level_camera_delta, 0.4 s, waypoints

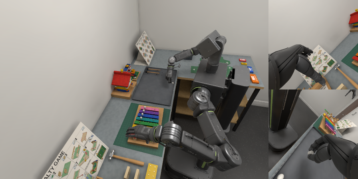R 281 976 1215, 0 100 0, -30 0 -95, 9, tips 12 28 104, 20 48 105, 6 50 105, -8 35 48, -18 34 44. L -24 665 426, -31 94 16, 83 35 -43, 81, tips 13 10 103, 18 -89 104, 3 -90 105, -11 -90 102, -24 -88 86. Base. Camera 1845, -4 66 75, 100 7 0

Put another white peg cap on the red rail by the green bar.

R436463409500510499491t501509498i499496499m500496498r499501499l500501499 L499500500 B500500500
